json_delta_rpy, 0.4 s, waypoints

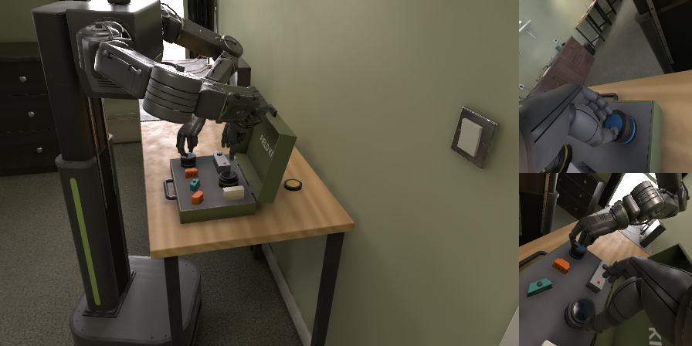R 360 -108 954, -14 -3 -99, -31 95 1, 67, tips 12 -1 104, 20 79 105, 5 79 105, -9 33 56, -18 32 50. L 219 0 888, 2 -5 -100, 45 89 -4, 19, tips 13 -25 103, 19 -57 105, 5 -57 105, -8 -34 54, -17 -33 49. Base. Camera 477 -1175 1485, -2 87 -49, 100 5 4

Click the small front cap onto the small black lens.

{"right": {"position": {"x": 0.0, "y": -0.1, "z": 0.0}, "grip": 0.83, "thumb": {"thumb_x": -0.2, "thumb_y": 0.1, "thumb_z": 0.0}, "index": {"index_x": 0.0, "index_y": 0.2, "index_z": 0.0}, "middle": {"middle_x": 0.0, "middle_y": 0.5, "middle_z": 0.0}, "ring": {"ring_x": 0.0, "ring_y": 0.0, "ring_z": -0.1}, "little": {"little_x": 0.2, "little_y": 0.0, "little_z": 0.1}}, "left": {"position": {"x": -0.6, "y": -0.1, "z": -14.6}, "grip": 0.33, "thumb": {"thumb_x": -0.3, "thumb_y": 5.8, "thumb_z": 1.3}, "index": {"index_x": 0.5, "index_y": -1.8, "index_z": 0.9}, "middle": {"middle_x": 1.0, "middle_y": -2.3, "middle_z": 0.5}, "ring": {"ring_x": -0.9, "ring_y": 0.0, "ring_z": 0.9}, "little": {"little_x": -0.1, "little_y": -0.2, "little_z": 0.8}}, "base": {"forward": -0.1, "left": 0.0, "turn_left": 0.0}}
